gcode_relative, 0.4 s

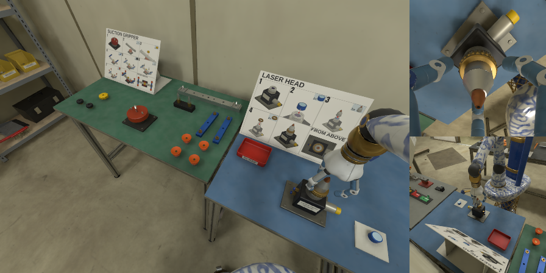R 442 164 148, -1 0 -100, -83 -56 1, 69, tips 0 -42 146, 37 21 146, -37 21 146. Base. Camera -8 210 668, 44 50 -75, 75 -66 0

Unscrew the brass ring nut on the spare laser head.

G91 G1 X-0.5 Y-0.1 Z-20.7 A0.0 B0.0 C0.0 S69.2
